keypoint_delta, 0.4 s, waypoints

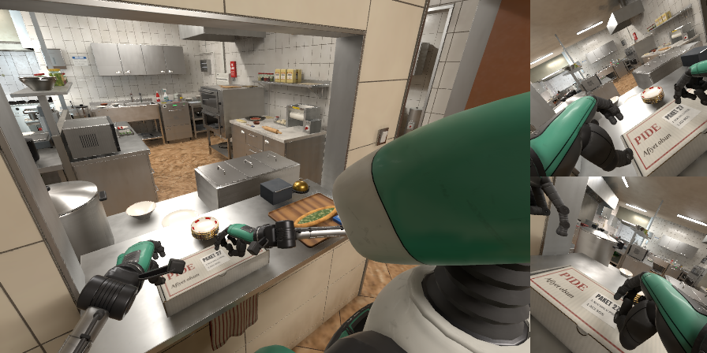R -126 520 566, -52 85 5, -67 -44 59, 4, tips 21 44 80, 20 74 127, 5 52 104, -10 40 67, -23 39 60. L -263 453 443, 4 88 47, 36 43 -83, 50, tips 15 -14 124, 24 -79 125, 6 -80 125, -10 -40 66, -21 -39 60. Base. Camera 606, 0 42 91, 100 0 0

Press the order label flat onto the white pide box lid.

R500500500503502497497498503t500500500i500510500m500502505r500500501l500501500 L489485467489504490488501499t500500500i500499500m500500500r500500500l500500500 B500500500
